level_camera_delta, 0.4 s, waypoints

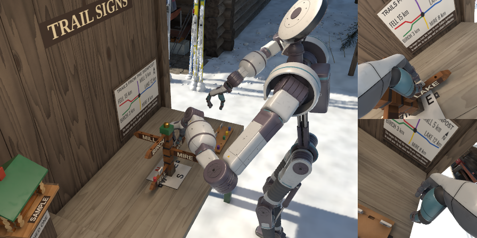R 218 1194 1934, -1 100 0, -90 -1 43, 52, tips 21 22 154, 30 94 155, 6 94 154. L -50 1176 1530, -5 100 -1, 88 4 -48, 0, tips 21 -48 153, 29 -69 154, 6 -67 155. Base. Camera 1347, -2 56 83, 100 3 0

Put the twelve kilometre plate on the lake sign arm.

R507510485500500500484t500511500i500491500m500492500 L500499500500500500501t500501500i500499500m500499500 B500500500
